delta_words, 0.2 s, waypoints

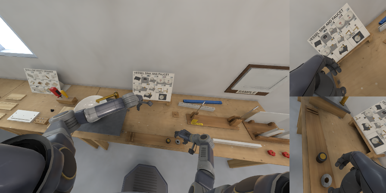R 289 833 249, 0 100 0, -67 0 74, 55, tips 15 12 124, 23 82 125, 6 82 125, -10 41 66, -22 39 60. L -39 591 412, 0 100 0, -18 0 -98, 38, tips 15 -21 125, 23 -73 126, 6 -73 126, -10 -40 66, -21 -39 59. Base. Camera 1680, 0 76 65, 100 0 0

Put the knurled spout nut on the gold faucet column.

R right 1 down 29 tipaway 0 open 1t500500500i500500500m500500499r500500500l500500500 L right 0 open 1t500500500i500500500r500500499l500500500 B500500500
